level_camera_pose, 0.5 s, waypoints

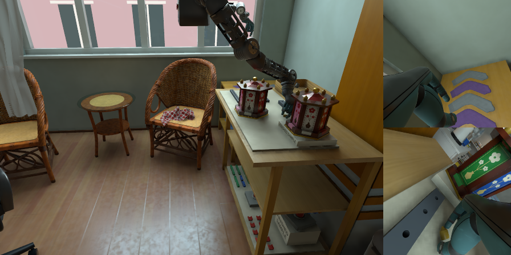R 542 567 1239, -25 97 -4, 15 0 -99, 18, tips 15 24 124, 15 70 126, 7 43 74, -10 40 66. L 469 227 2074, 0 100 0, -83 0 -56, 14, tips 15 -26 124, 15 -68 126, 6 -44 74, -10 -40 66. Base. Camera 1375, 0 47 88, 100 0 0
R635642560475597496515500401018t500500500i500500500m500500500r500500500 L617557768500600500417500444014t500500500i500500500m500500500r500500500 B500500500

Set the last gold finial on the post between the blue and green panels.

R636642560474597498513501401000t501509500i501490500 Lt500501500i499500500
